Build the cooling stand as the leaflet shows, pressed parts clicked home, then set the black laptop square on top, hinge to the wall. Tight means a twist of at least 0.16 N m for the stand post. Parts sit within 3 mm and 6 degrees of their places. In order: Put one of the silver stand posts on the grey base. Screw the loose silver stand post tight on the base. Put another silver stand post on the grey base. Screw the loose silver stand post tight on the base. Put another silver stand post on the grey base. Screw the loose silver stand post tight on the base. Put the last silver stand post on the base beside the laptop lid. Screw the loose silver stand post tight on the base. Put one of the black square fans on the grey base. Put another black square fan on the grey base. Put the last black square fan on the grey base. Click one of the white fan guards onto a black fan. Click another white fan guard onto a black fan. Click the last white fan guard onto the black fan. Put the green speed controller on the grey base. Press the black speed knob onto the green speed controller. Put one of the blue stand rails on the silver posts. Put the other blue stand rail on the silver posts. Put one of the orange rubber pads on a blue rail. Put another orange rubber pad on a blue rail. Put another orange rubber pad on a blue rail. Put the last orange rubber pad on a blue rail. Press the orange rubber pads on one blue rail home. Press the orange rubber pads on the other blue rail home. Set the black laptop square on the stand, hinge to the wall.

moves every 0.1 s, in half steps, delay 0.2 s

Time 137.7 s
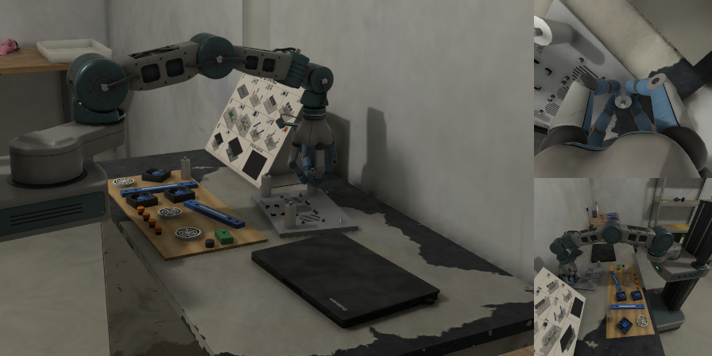C519 R529650690500600500599500511020t500481656i520500656m500520656r480500656e466567659

Ri483501491m501483492
Ri483501491m501483492r513501494
R500500500500500500500i483501491m501483492r513501494
Ri483501491m501483492r513501494
Ri483501491m501483492r513501494
Ri483501491m501483492r513501494
Ri483501491m502483492r513501494
Rt500506497i487501493m501487494r510501495
R501500498500494500500t500502499i495500498m500496498r503500499
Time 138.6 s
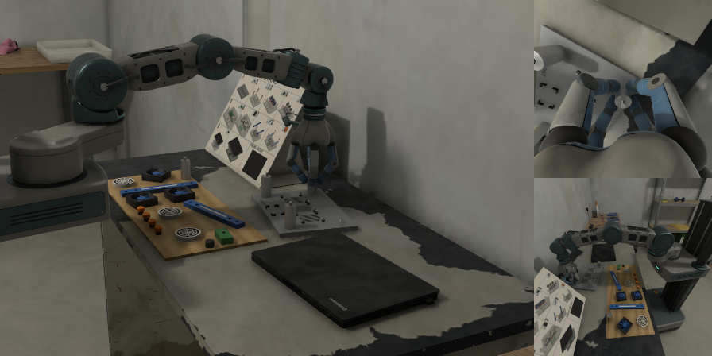C519 R529650690500600500600500500020t500481656i520500656m500520656r480500656e466567659

R501500498500482500500t500499500i501500500m500501500r499500500
R500500500500450500500t500497500i503500500m500503500r497500500
R500500500500418500500t500497500i503500500m500503500r497500500
R500500500500400500500e502498501
